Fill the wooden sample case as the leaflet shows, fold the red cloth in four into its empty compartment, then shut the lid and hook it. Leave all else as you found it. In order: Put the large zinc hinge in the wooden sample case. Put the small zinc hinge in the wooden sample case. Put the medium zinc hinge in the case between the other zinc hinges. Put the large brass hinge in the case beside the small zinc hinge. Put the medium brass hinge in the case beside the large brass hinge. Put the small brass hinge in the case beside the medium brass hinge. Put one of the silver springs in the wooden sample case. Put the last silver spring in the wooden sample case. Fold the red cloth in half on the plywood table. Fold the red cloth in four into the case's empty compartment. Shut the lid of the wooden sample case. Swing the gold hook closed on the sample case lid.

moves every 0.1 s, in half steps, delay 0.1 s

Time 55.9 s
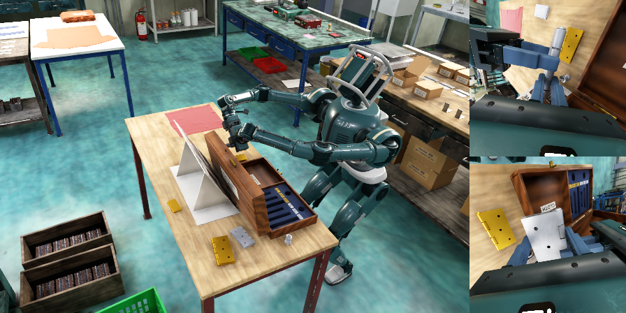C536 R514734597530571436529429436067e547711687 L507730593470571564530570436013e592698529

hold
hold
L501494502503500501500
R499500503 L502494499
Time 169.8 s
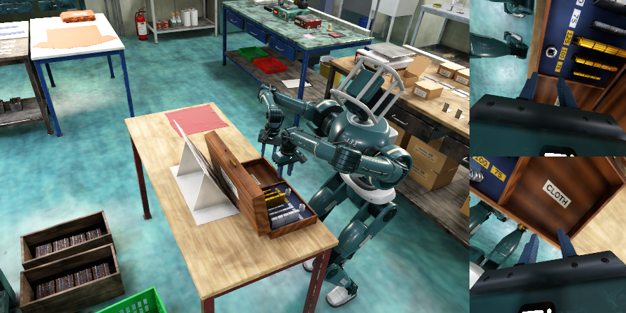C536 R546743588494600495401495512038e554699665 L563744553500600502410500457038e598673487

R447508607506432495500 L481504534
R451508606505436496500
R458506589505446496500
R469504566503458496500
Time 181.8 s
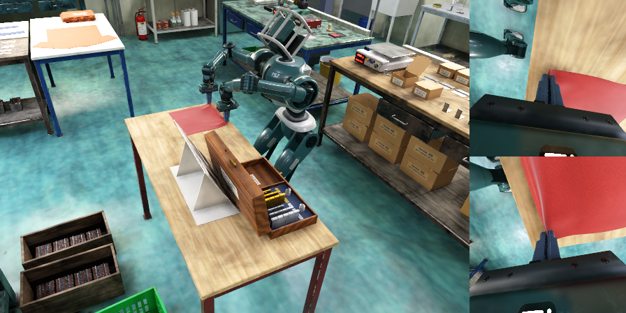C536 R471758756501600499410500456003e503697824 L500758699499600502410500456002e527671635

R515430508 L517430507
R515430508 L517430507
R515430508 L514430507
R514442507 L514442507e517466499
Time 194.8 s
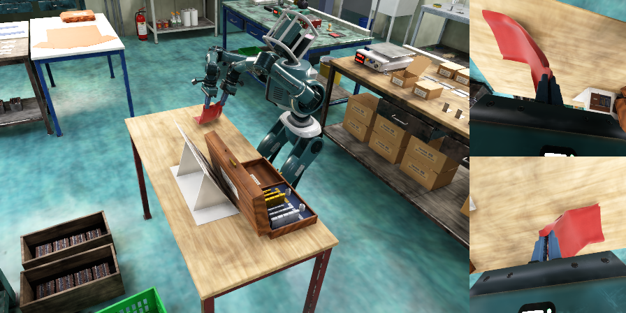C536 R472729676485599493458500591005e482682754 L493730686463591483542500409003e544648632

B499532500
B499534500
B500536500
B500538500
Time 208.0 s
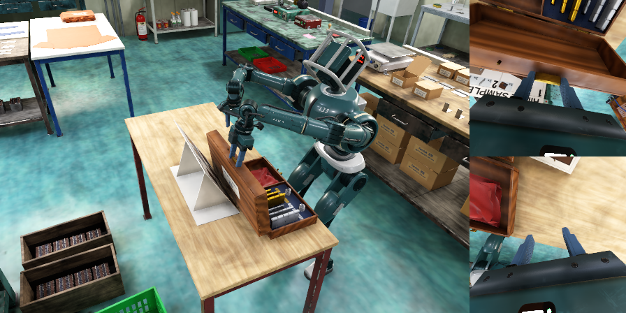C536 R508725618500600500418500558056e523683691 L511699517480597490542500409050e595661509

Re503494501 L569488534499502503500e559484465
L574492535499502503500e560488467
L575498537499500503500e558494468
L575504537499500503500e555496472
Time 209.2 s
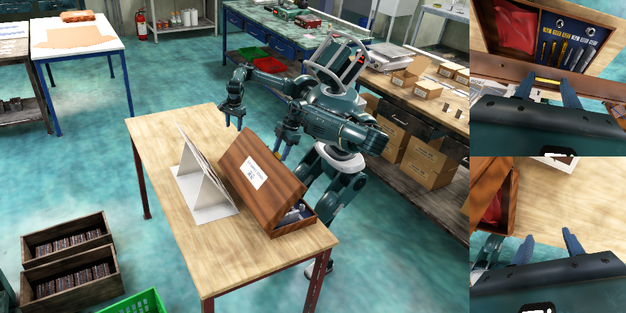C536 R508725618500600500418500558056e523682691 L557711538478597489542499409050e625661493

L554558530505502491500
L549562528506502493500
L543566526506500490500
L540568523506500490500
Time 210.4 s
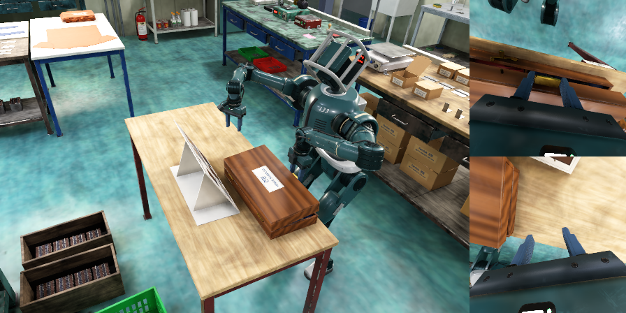C536 R508725618500600500418500558056e523682691 L577746547496600498542499409050e622674489

L502530508506500493500
L501526506
hold
L498506505502500499516
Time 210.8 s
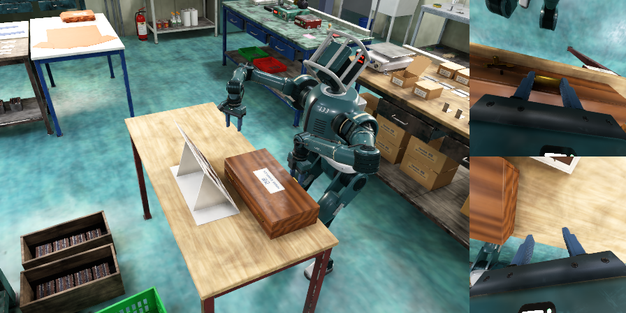C536 R508725618500600500418500558056e523682691 L578750548499600499542499409050e620676489

hold
L496504502502500499500
hold
L499496498
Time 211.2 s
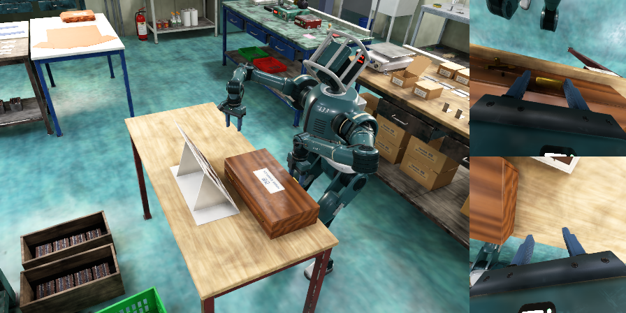C536 R508725618500600500418500558056e523682691 L578751549500600500542500409066e620676489

L505482502
L510466511500500500460
L497464541e466466523
L480472574e421456544
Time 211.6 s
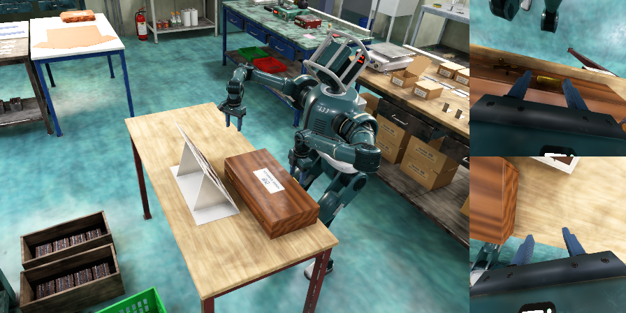C536 R508725618500600500418500558056e523682691 L579745552500600500542500409054e618673490

L467484593e394462562
L461498599e391476570
L467516584e407494564
L475530563e429508551
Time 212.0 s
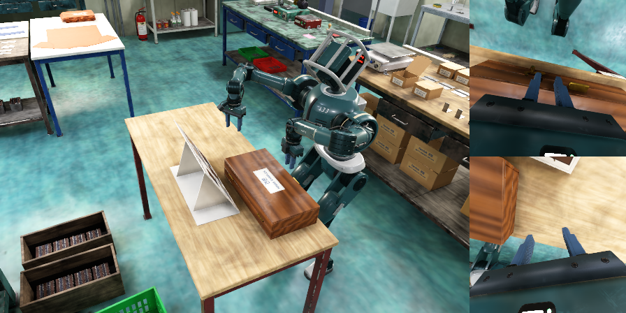C536 R508725618500600500418500558056e523682691 L572745571500600499542499409026e596667504

L482536537e454514533
L490536520
L495522509
hold
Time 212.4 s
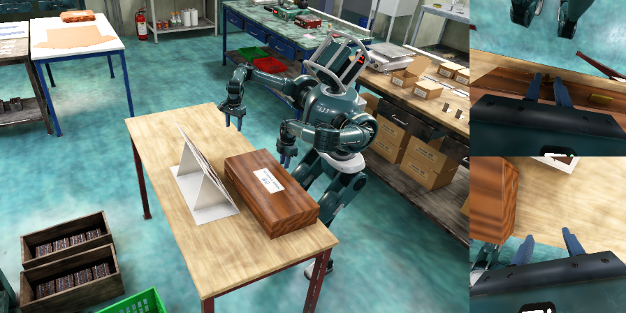C536 R508725618500600500418500558056e523682691 L569751577500600500542500409026e589670509

hold
hold
L498514496500502500503
L497530493
L496538491500500500500
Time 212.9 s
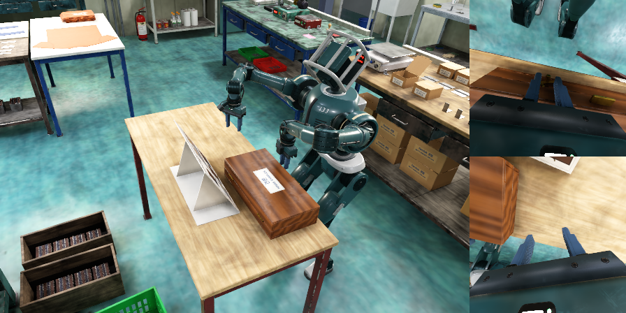C536 R508725618500600500418500558056e523682691 L569754577500600500542500409029e588672509

L497536493
L498530496
L500524500
L500514500
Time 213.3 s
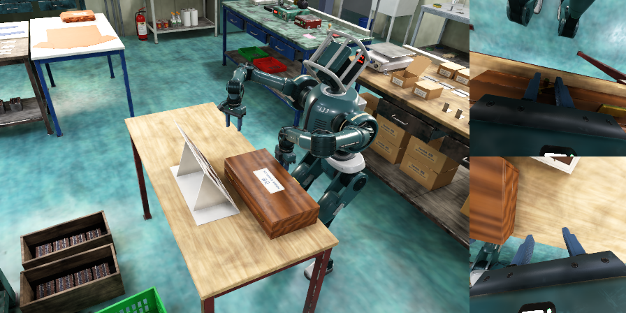C536 R508725618500600500418500558056e523682691 L568761575500600500542500409029e587676509

hold
hold
L500500500500500500480
hold
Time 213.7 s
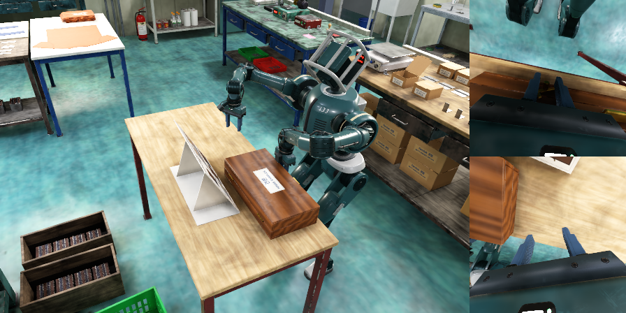C536 R508725618500600500418500558056e523682691 L568762575500600500542500409029e587676509

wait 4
L502500499500500500497
hold
hold
hold
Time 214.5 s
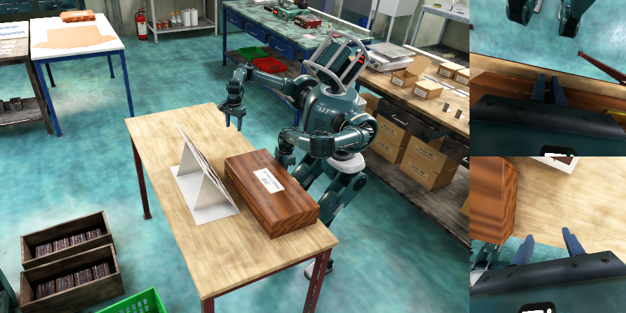C536 R508725618500600500418500558056e523682691 L568762576500600500542500409012e587676509

hold
L501492497
L502484495
L505482491
L506482488500500500506
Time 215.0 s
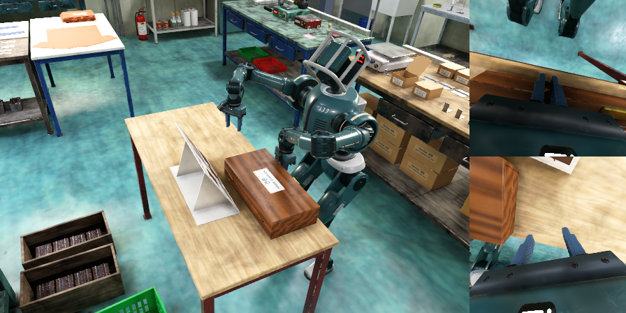C536 R508725618500600500418500558056e523682691 L568759575500600501542501409012e588675508

L507484486499500498505
L507488483
L508492480
L508494480
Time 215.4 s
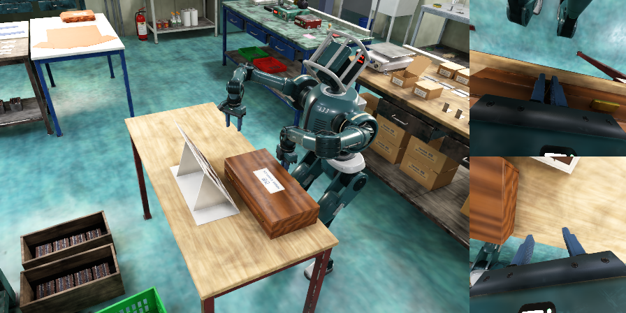C536 R508725618500600500418500558056e523682691 L570756572500600501542501409012e592674505

hold
L502500495
hold
L502500495498500501512
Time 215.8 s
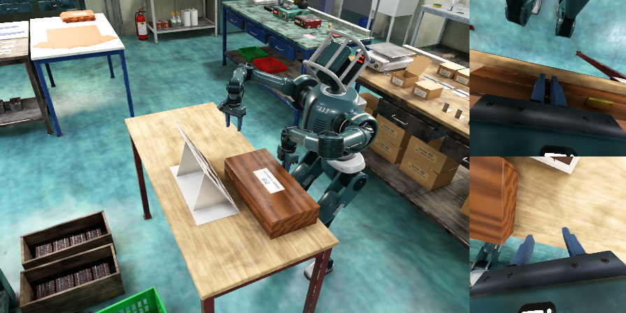C536 R508725618500600500418500558056e523682691 L570756571500600501542501409012e593674504

Le501490502
hold
hold
L501496502
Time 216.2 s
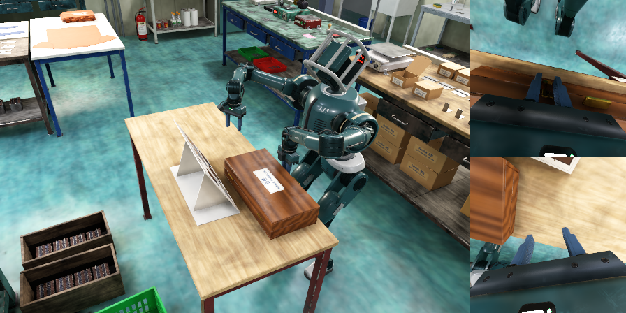C536 R508725618500600500418500558056e523682691 L570756570500600500542500409024e593672504

L507480506
L515462508500500500532
L517442507
L515424508
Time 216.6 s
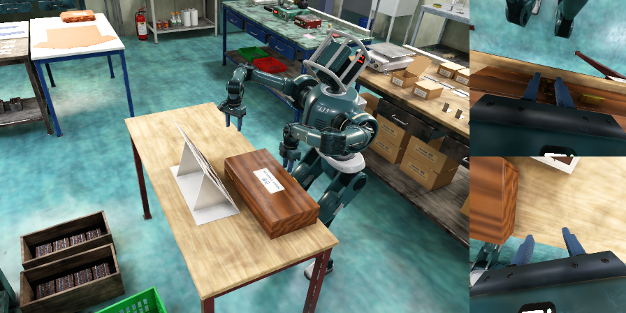C536 R508725618500600500418500558056e523682691 L573748572500600500542500409039e595668504

L514406507
L513396505
L510412502e534460502
L505440502e524470504
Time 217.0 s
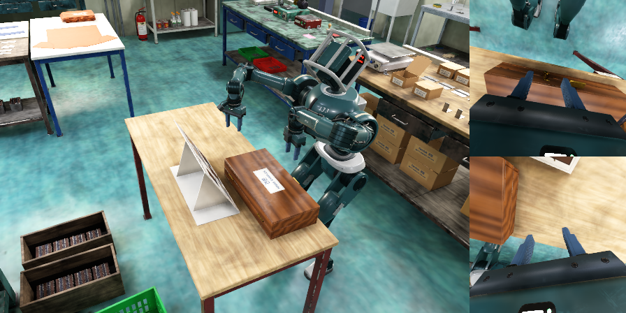C536 R508725618500600500418500558056e523682691 L576729573499600500542500409056e603659504

L503470501
hold
hold
hold
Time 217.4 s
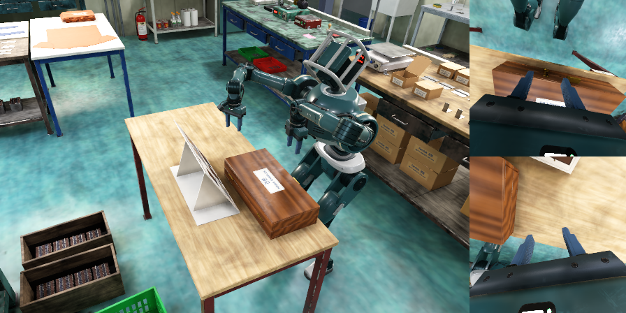C536 R508725618500600500418500558056e523682691 L576725573500600500542500409056e605657504

hold
hold
hold
hold
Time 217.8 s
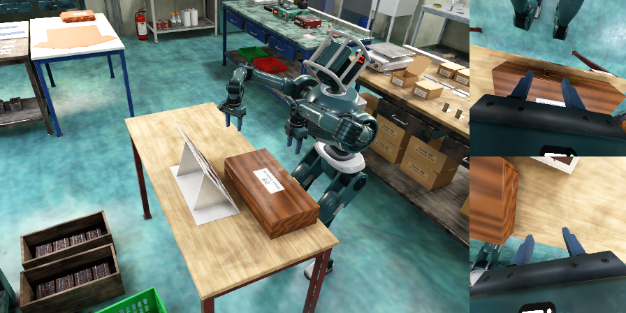C536 R508725618500600500418500558056e523682691 L576725573500600500542500409056e604657504

hold
hold
hold
hold
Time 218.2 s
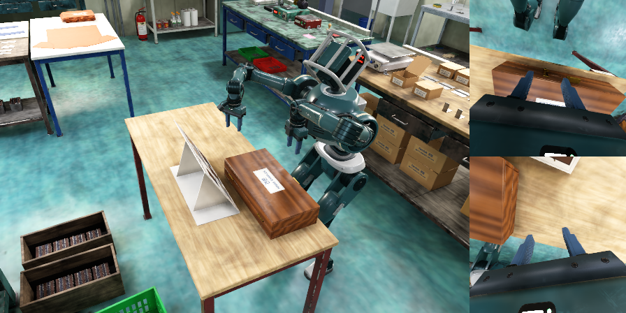C536 R508725618500600500418500558056e523682691 L576725573500600500542500409056e604657504

done
